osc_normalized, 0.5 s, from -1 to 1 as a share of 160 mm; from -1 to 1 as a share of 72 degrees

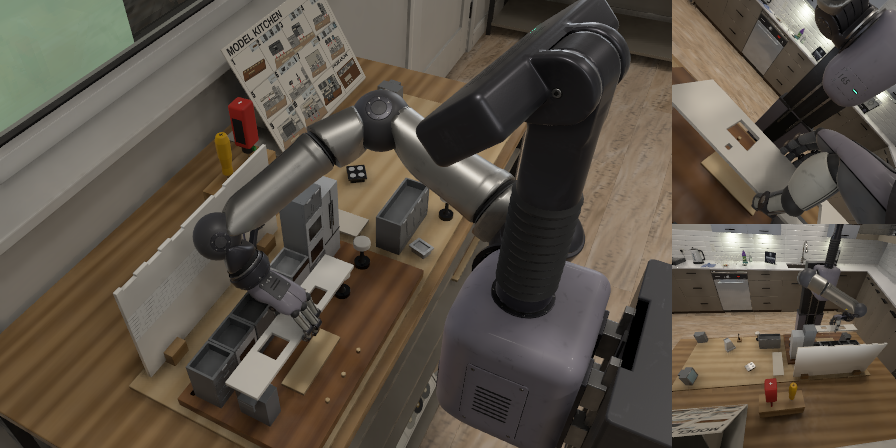R 389 -18 162, 0 -10 -99, -100 -2 0, 53, tips 14 5 105, 17 70 105, 3 70 105, -11 70 102. Base. Camera -7 503 993, 37 -62 -69, -88 -48 -4

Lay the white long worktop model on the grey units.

[-0.001, -0.015, 0.000, 0.000, 0.000, 0.000, 0.06, 0.000, 0.000, 0.000, 0.000, 0.000, 0.000, 0.000, 0.000, 0.000, 0.000, 0.000, 0.000, -0.004, -0.005, 0.000]
